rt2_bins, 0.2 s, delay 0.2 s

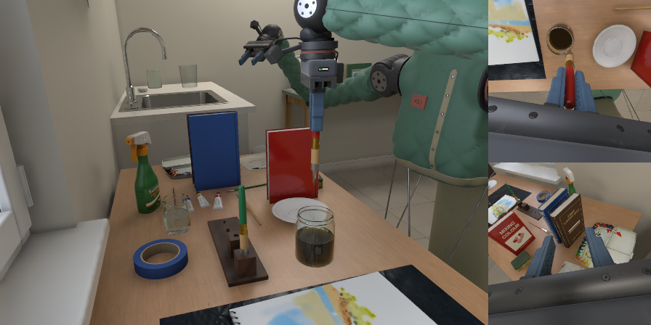R 558 -469 373, 74 52 -43, 58 -82 1, 45. L 702 210 285, 0 0 -100, -38 -92 0, 13. Base. Camera 1076 780 439, -34 -88 -32, -93 38 -4

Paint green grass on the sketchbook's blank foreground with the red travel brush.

0 128 128 128 128 128 128 151 115 99 148 127 128 142 255 128 128 128
